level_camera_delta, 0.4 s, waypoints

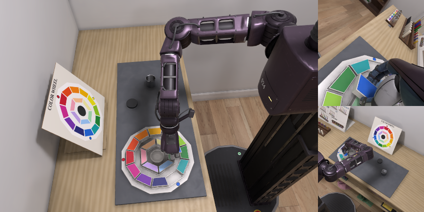R 41 818 396, 0 97 24, 6 24 -97, 27, tips 12 20 104, 20 59 105, 5 59 105, -9 36 47, -18 35 43. Base. Camera 893, -1 81 59, 100 2 0

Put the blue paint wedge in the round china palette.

R498519411475438493485t501512497i499494498m500494498r500499501l500500500 B500500500
